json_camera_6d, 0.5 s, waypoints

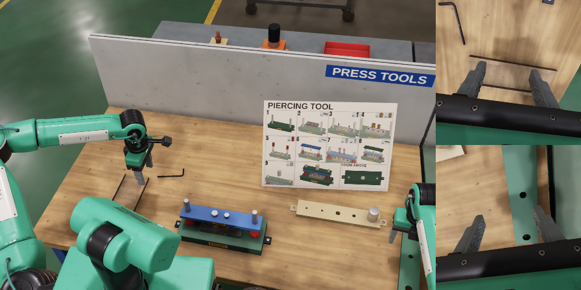R 531 273 1259, 5 69 73, 95 19 -24, 71. L -230 88 1418, 6 69 72, -24 71 -66, 64. Base. Camera 1231, -6 -69 -72
{"right": {"position": [0.531, 0.273, 1.259], "rotation": [0.299, -0.703, 0.646, 0.953, 0.186, -0.239], "gripper": 0.071}, "left": {"position": [-0.230, 0.088, 1.418], "rotation": [0.970, 0.131, -0.205, -0.236, 0.710, -0.663], "gripper": 0.064}, "base": [0.000, 0.000, 0.000]}

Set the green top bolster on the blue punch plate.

{"right": {"position": [0.563, 0.295, 1.273], "rotation": [0.327, -0.700, 0.635, 0.943, 0.198, -0.267], "gripper": 0.071}, "left": {"position": [-0.230, 0.088, 1.418], "rotation": [0.970, 0.131, -0.205, -0.236, 0.710, -0.663], "gripper": 0.064}, "base": [0.000, 0.000, 0.000]}
